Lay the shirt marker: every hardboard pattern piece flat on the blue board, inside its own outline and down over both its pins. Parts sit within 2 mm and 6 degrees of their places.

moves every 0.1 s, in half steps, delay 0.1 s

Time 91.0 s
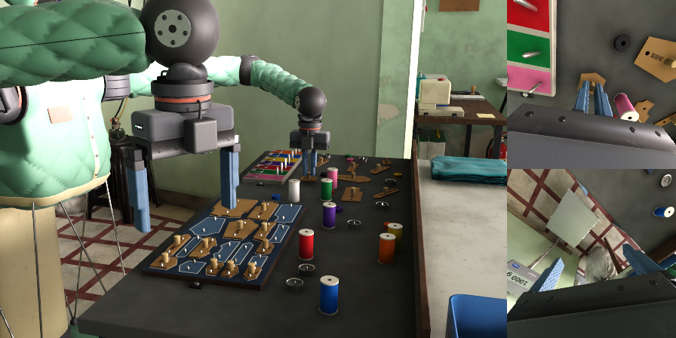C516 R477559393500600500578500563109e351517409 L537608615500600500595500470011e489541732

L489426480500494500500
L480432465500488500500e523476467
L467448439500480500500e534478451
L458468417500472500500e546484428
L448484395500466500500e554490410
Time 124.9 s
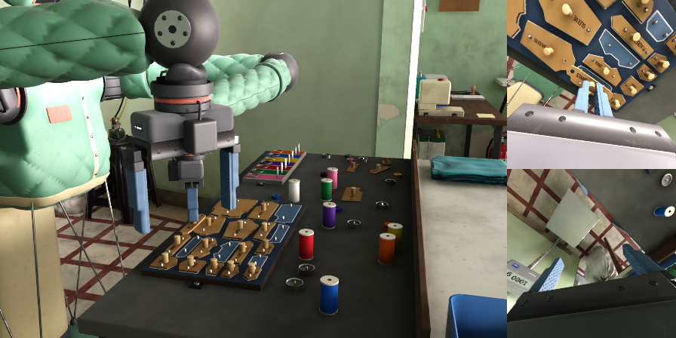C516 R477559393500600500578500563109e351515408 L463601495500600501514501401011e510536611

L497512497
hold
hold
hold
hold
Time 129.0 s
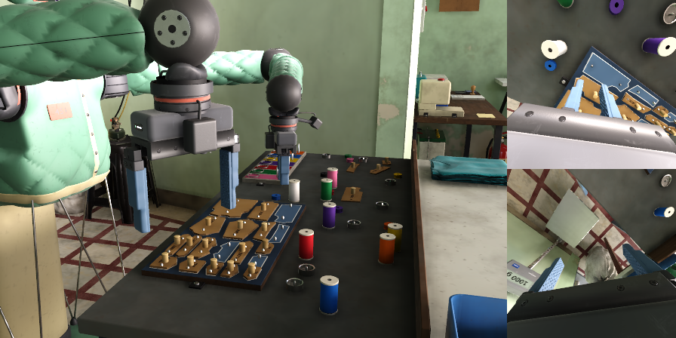C516 R476559393500600500578500563109e351516408 L516597556500600500509500400030e512534682

L584496601500504500500e477504575
L587496602e477506564
L587498602e477510563
L586496600499502498500e478508554
L587498602499504498500e479506545
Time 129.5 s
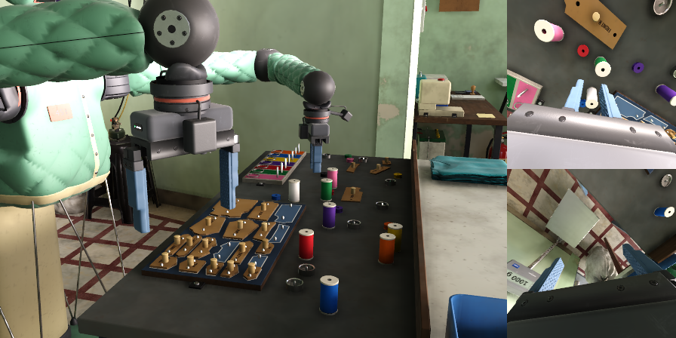C516 R477559393500600500578500563109e350516408 L539597582499600500507500400030e505535704

Re518506503 L584500601e477506539
L585496598502502499500e484508533
L587496602502502499500e486506528
L585502603500502500500e487508523
L584498601499502498500e489502518
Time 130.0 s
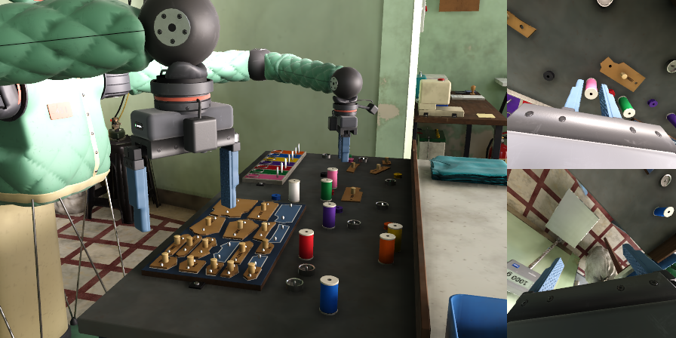C516 R477559393500600500578500563109e350515408 L562597608500600500504500400030e499536718

L584498601499504498500e492508513
L585494598e499502503
L583498597502502499500
L576500591502502499500
L560506573
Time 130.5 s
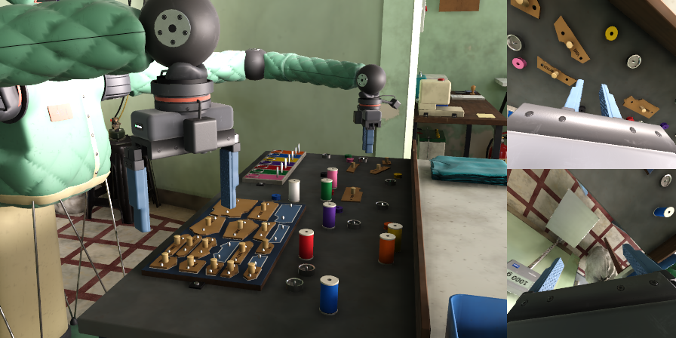C516 R477559393500600500578500563109e351516408 L585597634500600500502500400030e495536724

L543514553
L528514533
L511510515
L502504506
hold
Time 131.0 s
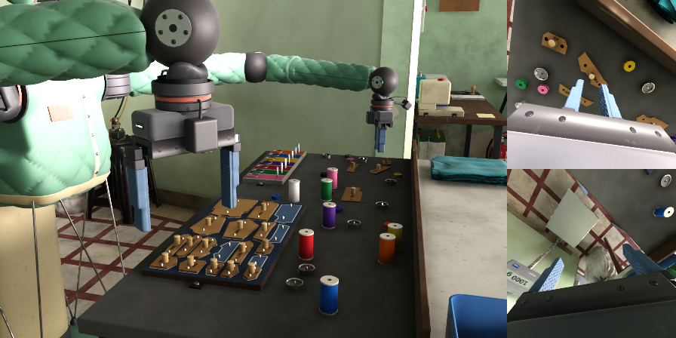C516 R477559394500600500578500563109e351516408 L596601647500600500501500400030e495538724

hold
hold
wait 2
L497498497
hold
hold
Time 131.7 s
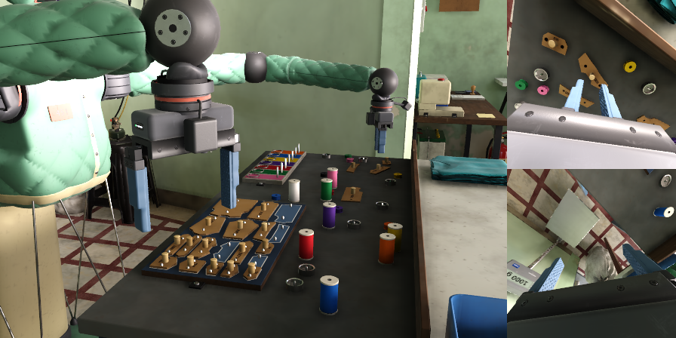C516 R477559394500600500578500563109e351516408 L596601647500600500501500400030e495538724

hold
L498506501
L498518501
L498532501e513508481
L498540501
L496540501
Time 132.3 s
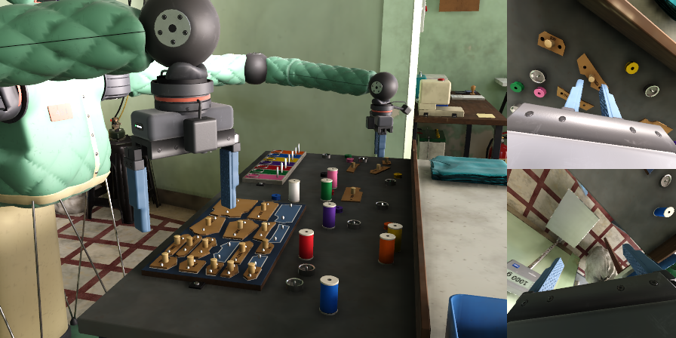C516 R477559393500600500578500563109e351516408 L596605647500600500501500400030e495539724

L496538501
L498522501
L498510501500502500470
hold
L497498499
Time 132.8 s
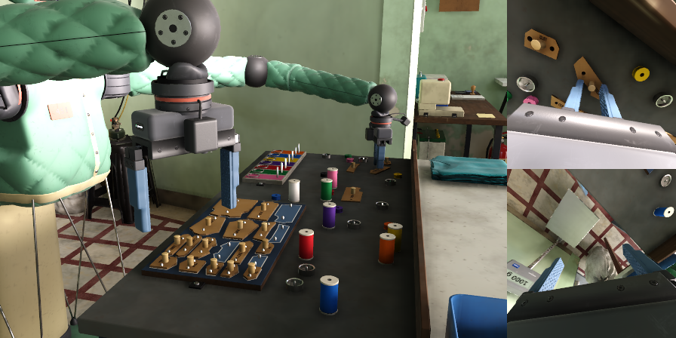C516 R477559394500600500578500563109e350516408 L596614647500600500500500400024e495542723

hold
L498494501
L498484501
L498468501
L496446499
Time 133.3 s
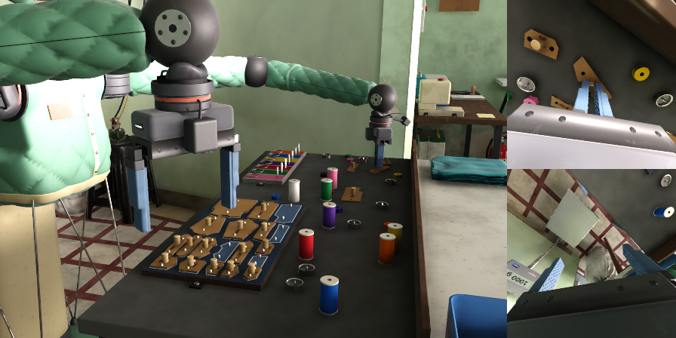C516 R477559394500600500578500563109e350516408 L596612647500600500500500400011e495541723

L492430494
L485424480500498500500e508476485
L471430463500496500500e511474482
L454448437500494500500
L439470417500492500500
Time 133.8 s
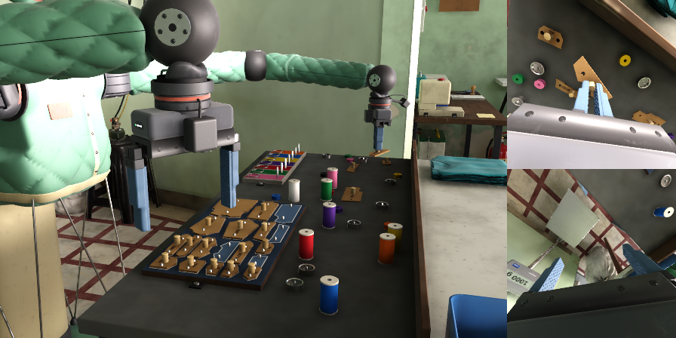C516 R477559394500600500578500563109e350517408 L592595641500600500502500400011e495535724

L427486402500492500500
L421494396500492500500e522496463
L421498396498492501500e524496458
L420496394498492501500e528498451
L417498390499492503500e533504441
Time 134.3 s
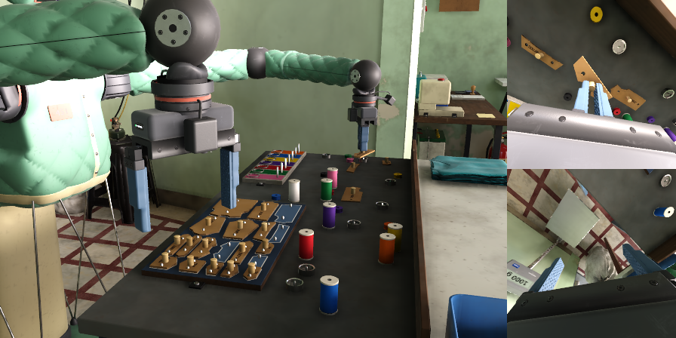C516 R477559393500600500578500563109e351516408 L575593617501600500509500400011e498534719

L420496394501492502500e534504436
L420500394500490500500e534502430
L420500394500490500500e532504430
L420496392498492501500e534502419
L418494392498492501500e533498415
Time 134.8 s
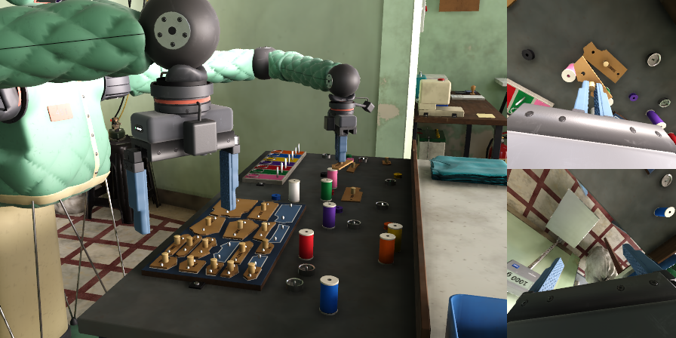C516 R477560393500600500578500563109e351517408 L554594589500600501517501401011e505534705

L416500393498492501500e532506411
L420496394500490500500e531504403
L421496396500490500500e528500400
L422500397498492501500e524506401
L422498397498492501500e521508398
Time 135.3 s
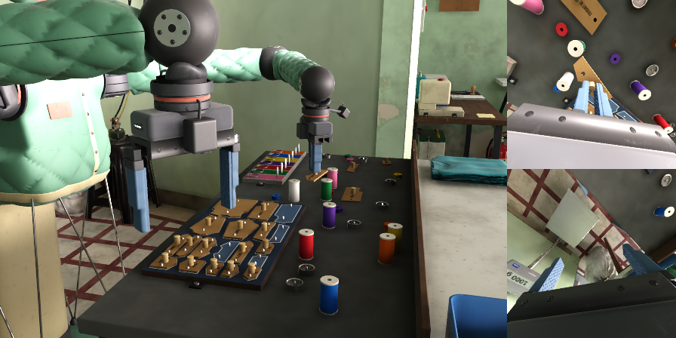C516 R477559393500600500578500563109e350516408 L533593559500600501525501403011e512532684

L420494394498492501500e518502384
L419498396500492500500e514504384
L418498392500492500500e510504377
L421498396500490500500e505506380
L422498397498490501500e499506382
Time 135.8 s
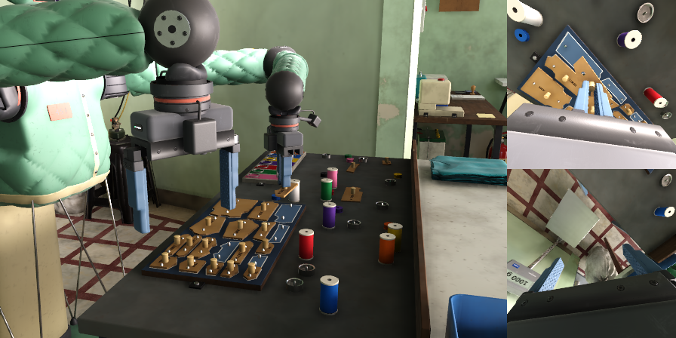C516 R477559393500600500578500563109e350516408 L510593528500600501533501406011e516531651

L421498396498492501500e494506380
L421502396500492500500
L424512399500492500500
L429528408497492499500e480524389
L441536423497494499500
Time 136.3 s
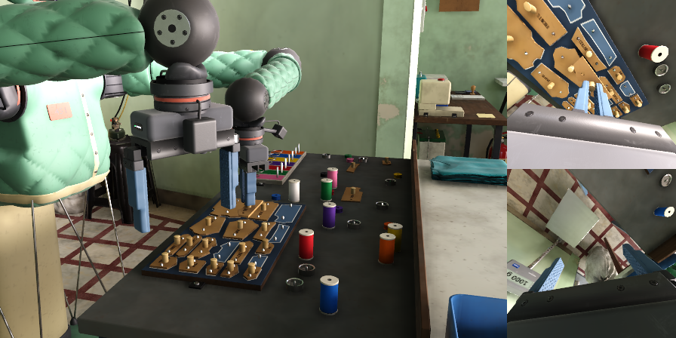C516 R477559393500600500578500563109e351516408 L491595503500600501540501408011e514532627

L453536442498494501500
L472530467
L487520487
L495508497
hold
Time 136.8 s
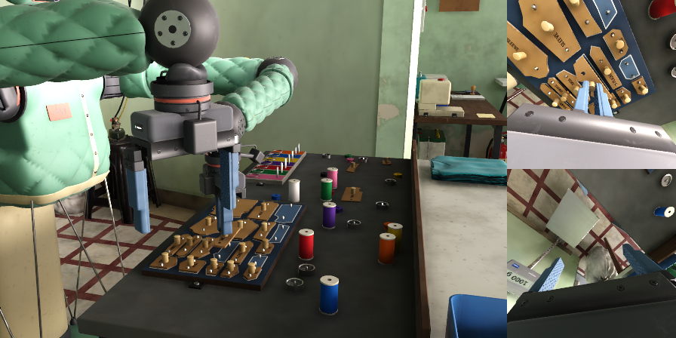C516 R477559393500600500578500563109e351516408 L481604489500600500544500410011e510537612

hold
hold
hold
hold
L500496506
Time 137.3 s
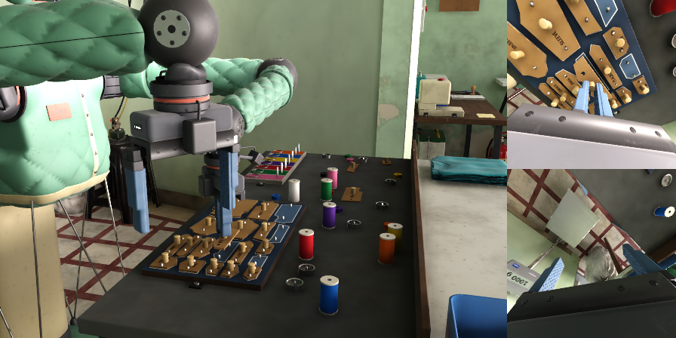C516 R476559393500600500578500563109e351516408 L481604488500600500544500410011e510537611

hold
hold
hold
L499504503
L499510503
L499516503
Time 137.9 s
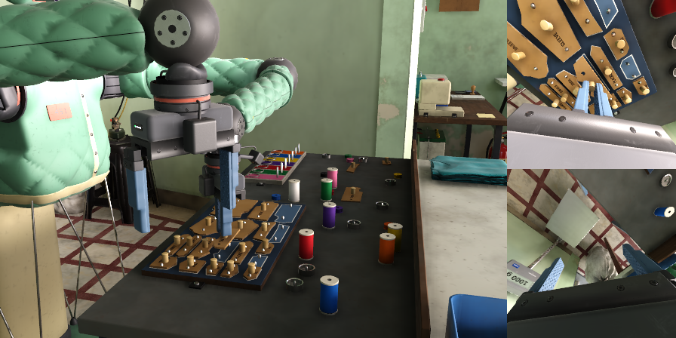C516 R477559393500600500578500563109e351516408 L481605489500600500544500410011e510538612

L499518503
L499518503
L499516503
L499510503
L499506503499500498510
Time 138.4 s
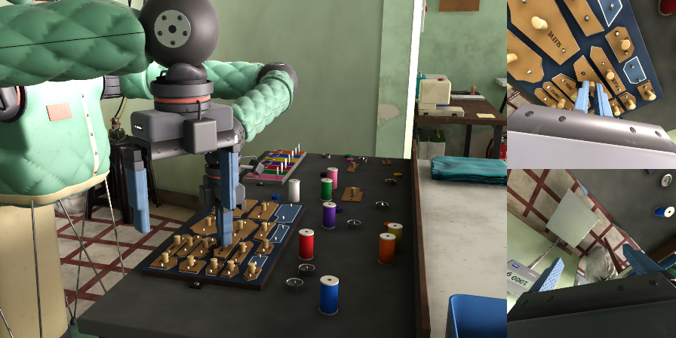C516 R477559393500600500578500563109e351516408 L481610489499600500544500410011e510541612

hold
hold
hold
L501494502
L501484502e497496492
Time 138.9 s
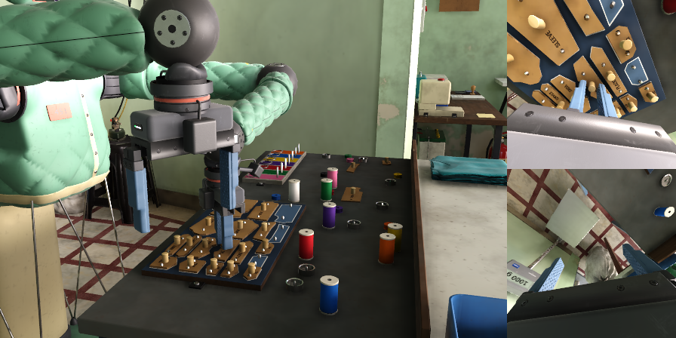C516 R477559393500600500578500563109e351516408 L481611489500600500544500410021e510541612

L500470506500502500509e499486492
L506452519
L518442534500502500500
L534444558500504500500
L546456582500508500500e517484577
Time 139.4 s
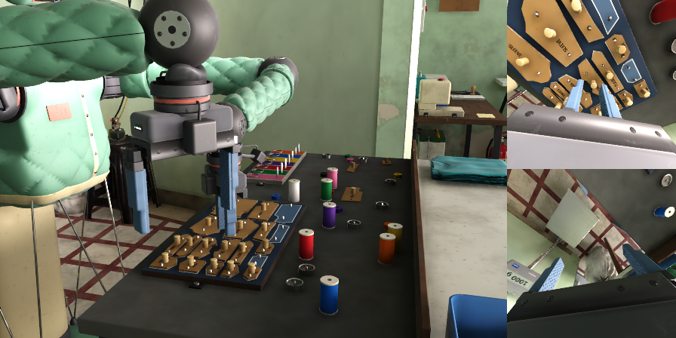C516 R477559393500600500578500563109e351516408 L483603492500600500543500410030e511536615

Re518504503 L557476601500510500500e520494592
L562490612500512500500e516502606
L563496614501512502500e512510606
L563500614501510502500e506508608
L566496615500510500500
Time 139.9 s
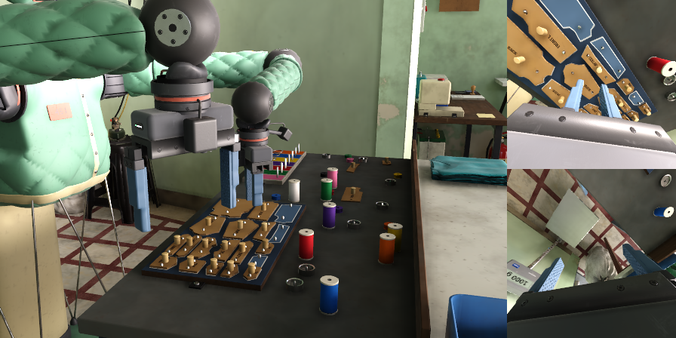C516 R477559393500600500578500563109e350516408 L499597521500600500533500406030e516532650

L566496615502510499500
L567496619502512499500
L566498617500512500500e487506606
L566498617500510500500e482500599
L565496613500510500500e479506595
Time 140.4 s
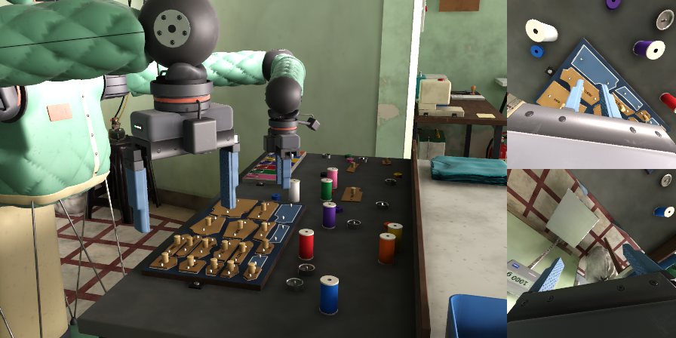C516 R477559393500600500578500563109e350516408 L517597551500600500523500403030e513533681

L564498616500512500500e475512595
L566498615500512500500e472506587
L566500617502510499500e470506582
L565496613502510499500e469506578
L564496616500510500500e468508570
